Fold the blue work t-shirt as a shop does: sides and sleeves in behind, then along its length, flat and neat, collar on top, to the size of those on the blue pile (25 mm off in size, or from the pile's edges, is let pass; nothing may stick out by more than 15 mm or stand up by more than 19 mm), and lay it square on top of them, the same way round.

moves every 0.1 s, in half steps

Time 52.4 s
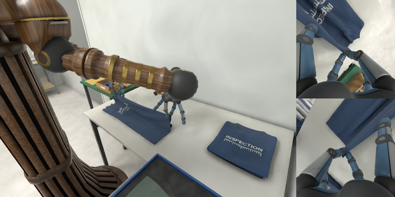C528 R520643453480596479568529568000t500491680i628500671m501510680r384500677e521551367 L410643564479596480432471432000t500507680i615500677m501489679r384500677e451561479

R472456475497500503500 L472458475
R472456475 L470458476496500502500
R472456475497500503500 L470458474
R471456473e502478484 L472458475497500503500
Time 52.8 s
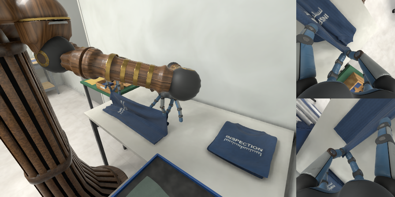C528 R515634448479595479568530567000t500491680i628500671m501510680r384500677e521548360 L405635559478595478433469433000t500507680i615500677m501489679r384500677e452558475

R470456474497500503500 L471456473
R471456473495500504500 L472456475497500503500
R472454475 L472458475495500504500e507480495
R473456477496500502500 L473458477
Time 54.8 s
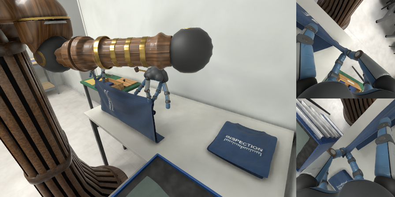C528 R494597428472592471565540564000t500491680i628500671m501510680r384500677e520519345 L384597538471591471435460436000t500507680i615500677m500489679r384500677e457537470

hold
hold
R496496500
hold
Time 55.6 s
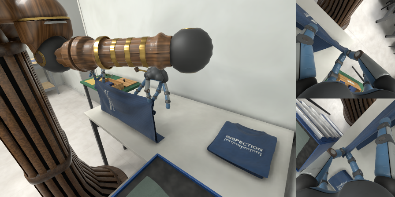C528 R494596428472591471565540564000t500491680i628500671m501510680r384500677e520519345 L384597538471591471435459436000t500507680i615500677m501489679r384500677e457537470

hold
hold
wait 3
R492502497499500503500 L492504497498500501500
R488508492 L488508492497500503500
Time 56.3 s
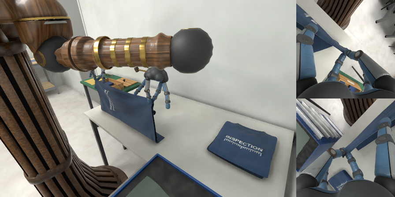C528 R494597427471591471565541564000t500491680i628500671m501510680r384500677e520520345 L384597538471591471435459436000t500507680i615500677m501489679r384500677e457537470

R484512487496500502500 L484512487
R482512484496500502500 L480514484499500503500
R480514484497500503500 L480516482497500503500
R480516482497500503500 L480518482
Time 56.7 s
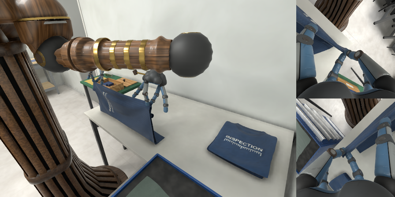C528 R491599424470590469564543563000t500491680i628500671m501510680r384500677e520522343 L381600535469590470436456436000t500507680i615500677m500489679r384500677e456540468

R480518482497500503500 L480520484496500502500
R480520482497500503500 L480520484496500502500
R480520484496500502500 L478520483497500503500
R480518484496500502500 L479520485
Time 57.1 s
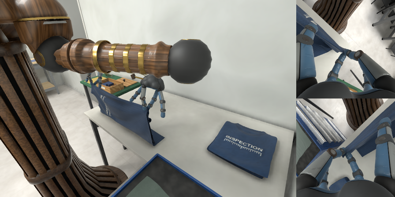C528 R487605420467589467563546562000t500491680i628500671m501510680r384500677e519525341 L377605531467588467437453438000t500507680i615500677m500489679r384500677e455544467

R481518486 L481520486498500501500
R484518487499500503500 L484518487498500501500
R486514488 L486516488499500503500
R487510490498500501500e499504498 L490512491499500503500
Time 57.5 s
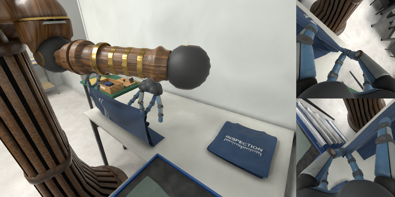C528 R484609417466588466562548562000t500491680i628500671m501510680r384500677e518528339 L373609528466588466438452438000t500507680i615500677m500489679r384500677e454548465

R491506495e502498504 L491508495
hold
hold
L498498501
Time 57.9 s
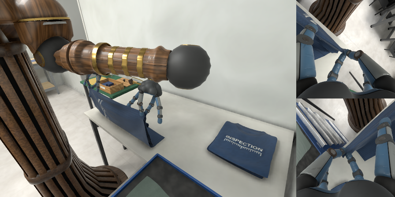C528 R483610416466587466562549561000t500491680i628500671m501510680r384500677e518528339 L373610527465587466438451438000t500507680i615500677m500489679r384500677e454549465

hold
hold
hold
hold
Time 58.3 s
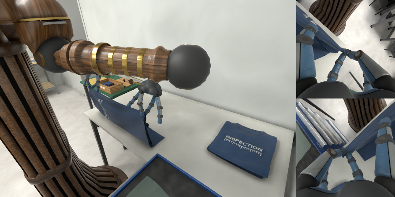C528 R483610416465587466562549561000t500491680i628500671m501510680r384500677e518528339 L373610527465587466438451438000t500507680i615500677m500489679r384500677e454548465

hold
hold
hold
hold
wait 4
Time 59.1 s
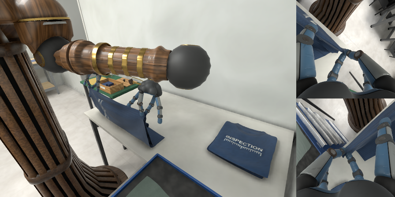C528 R483610416465587466562549561000t500491680i628500671m501510680r384500677e518528339 L373610527465587466438451438000t500507680i615500677m500489679r384500677e454548465

R503500507 L503502507
R508502514501500497500 L509504511501500497500
R511504517503500497500 L513506516503500497500
R514506518 L514508518503500497500
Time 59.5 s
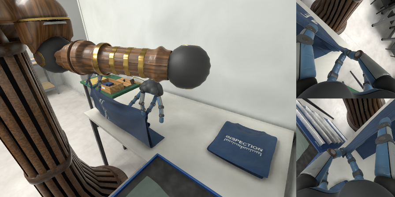C528 R486611419467588467563547562000t500491680i628500671m501510680r384500677e518528341 L376611530466588467438453438000t500507680i615500677m500489679r384500677e454548465

R517508519503500497500 L517508519503500497500
R517508521 L517510521503500497500
R517510521503500497500 L518512523503500497500
R518512523505500496500 L518514523503500497500
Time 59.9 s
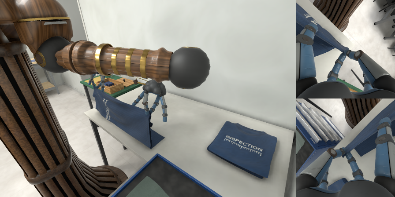C528 R490613424468589468564545563000t500491680i628500671m501510680r384500677e520530344 L381613534468589468437455437000t500507680i615500677m500489679r384500677e454548467

R519512525505500496500 L518514523503500497500
R521514524503500497500 L519516525505500496500
R521516524503500497500 L522518526505500496500
R521518524503500497500e507504521 L521518524503500497500e500498511
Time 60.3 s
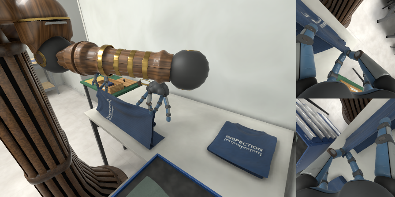C528 R495617429470591471565542564000t500491680i628500671m501510680r384500677e520532347 L386617539470591471436458436000t500507680i615500677m500489679r384500677e454549468

R521518524502500495500 L521520524503500497500e502496510
R521520524504500494500 L519522525505500496500
R518520523 L518520523505500496500
R517520521503500497500 L517520521503500497500
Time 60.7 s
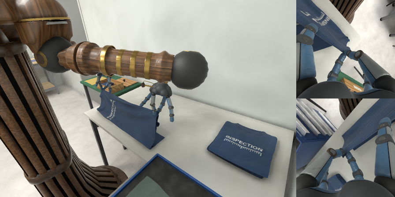C528 R501622434472592472565539565000t500491680i628500671m501510680r384500677e522534351 L391622544472592473435461435000t500507680i615500677m500489679r384500677e455549470

R517520521503500497500 L517522521503500497500
R517518521503500497500 L516522522503500497500
R517518519503500497500 L515520520503500497500
R514518518503498497500 L513520516503500497500
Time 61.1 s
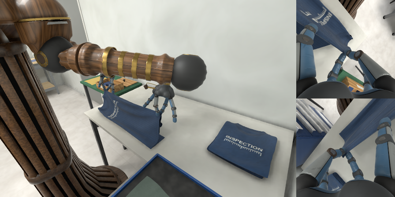C528 R505627438474593474566537565000t500491680i628500671m501510680r384500677e522537355 L395627549474593474435463434000t500507680i615500677m500489679r384500677e454551472

R511518515503500497500 L512518514503500497500
R510516513503500497500 L511516515503500497500
R509514511 L508516514
R506512510501500497500 L506514510
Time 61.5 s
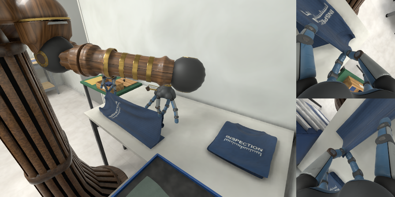C528 R508631441475594475566535566000t500491680i628500671m501510680r384500677e522539357 L398631552475593475434464434000t500507680i615500677m500489679r384500677e454553474

R502506506 L502508506501500497500
hold
hold
hold
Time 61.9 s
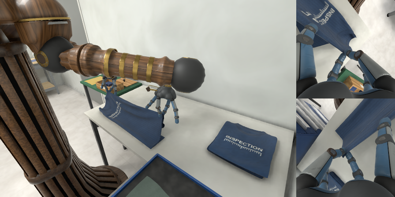C528 R508631442476594475567535566000t500491680i628500671m501510680r384500677e522540358 L398632552476594475434465434000t500507680i615500677m500489679r384500677e454553474

R498498501
hold
hold
hold
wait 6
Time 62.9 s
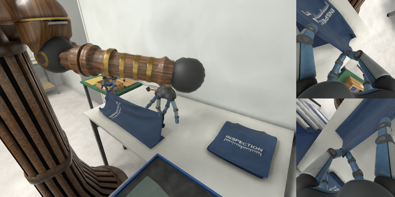C528 R508631442476594476567534566000t500491680i628500671m501510680r384500677e522540358 L398631552476594475434465434000t500507680i615500677m500489679r384500677e454553474

R502504506 L502504506
R506510510 L507510512
R510514513502500499500e502502516 L511516515502500499500
R511516515e502502516 L511518515
